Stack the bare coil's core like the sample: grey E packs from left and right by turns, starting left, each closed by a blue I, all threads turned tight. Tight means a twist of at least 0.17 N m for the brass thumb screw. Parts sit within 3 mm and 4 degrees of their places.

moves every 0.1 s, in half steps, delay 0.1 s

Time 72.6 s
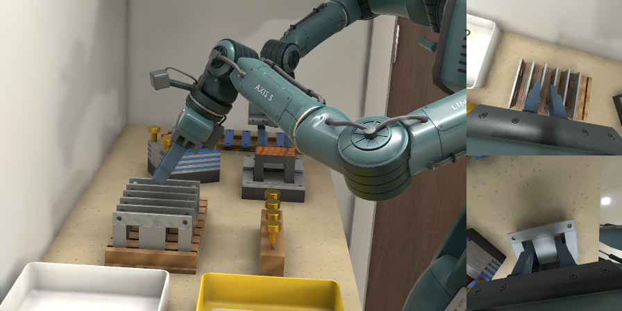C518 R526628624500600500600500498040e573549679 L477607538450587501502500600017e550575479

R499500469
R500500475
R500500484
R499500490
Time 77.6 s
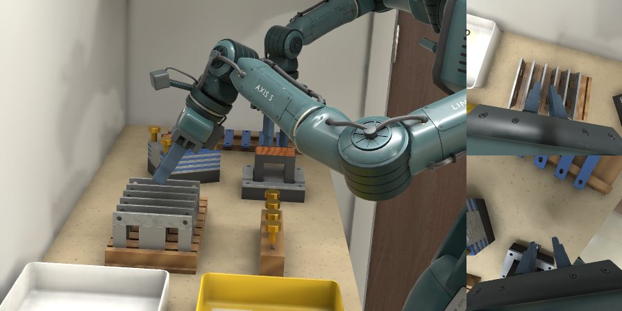C518 R528623637499600500570500572030e585544682 L477607538450587501502500600017e550575479

R506502550501404498500 L501504531
R506500550501404498500 L502508545
R505502551500404500500 L501510558
R507502552500404500500e528492504 L501512567
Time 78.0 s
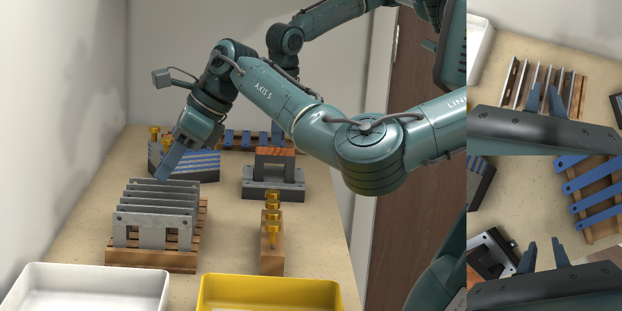C518 R529623648500600500507500600030e590541683 L477608545450587501502500600017e549575487

R507502552502402501500e528492504 L501510563
R506500550502404501500e523496504 L501508551
R506500547500404500500 L501504535
R506502550500404500500 L502504522
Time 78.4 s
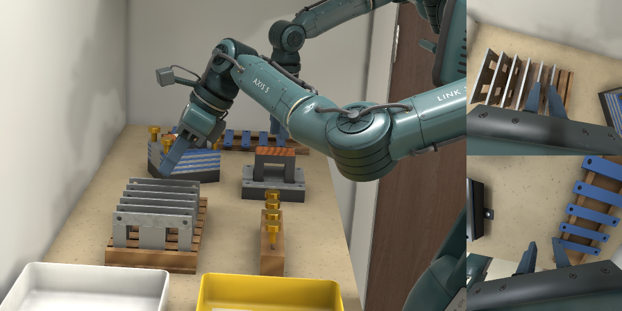C518 R530624658500600500447500585030e595540684 L478610556450587501502500600017e548574495

R506504550501406498500
R506504547501410498500
R505510540500426500500 L500500500
R504514530500444500500
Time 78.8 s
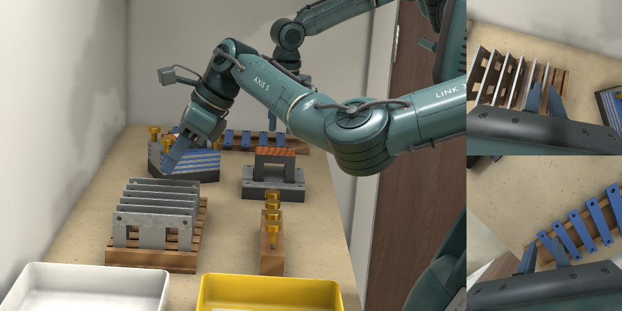C518 R532624668500600500405501532030e598538684 L478611559450587501502500600017e548574498

R504516518502464501500
R501514507502482501500
hold
R500502500
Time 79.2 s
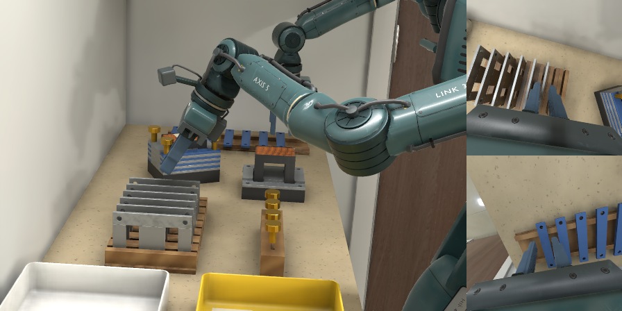C518 R532628673500600500400500503030e598538684 L478611559450587501502500600017e548574498

hold
hold
R501502494 L498510499
R501506487 L498520499
R498512476503500499500 L500534500
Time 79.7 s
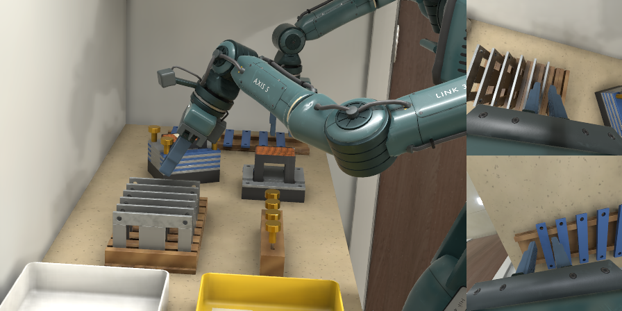C518 R532628672500600500400500503030e598538684 L478612559450587501502500600017e548574498

R497518469504500500500 L500544500
R500518472504500500500 L500540500
R500516479 L500526500
R499512490 L500512500
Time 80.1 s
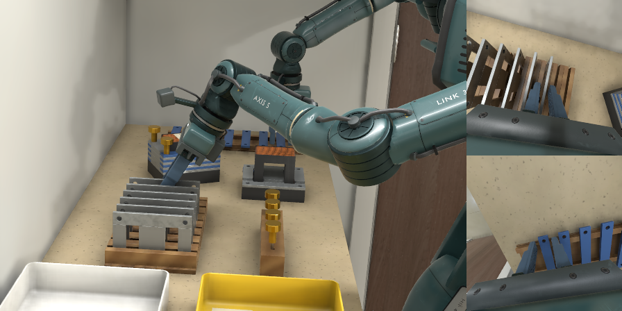C518 R532632666500600503400500503030e595539684 L478620559450587501502500600017e550578498

R499510497
hold
hold
R500500500500500500480 L500500500500500500483
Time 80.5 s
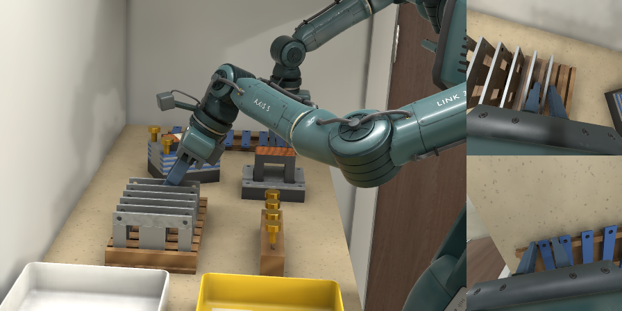C518 R532633665500600503400500503030e593540684 L477621559450587501502500600017e550578498

hold
hold
hold
hold
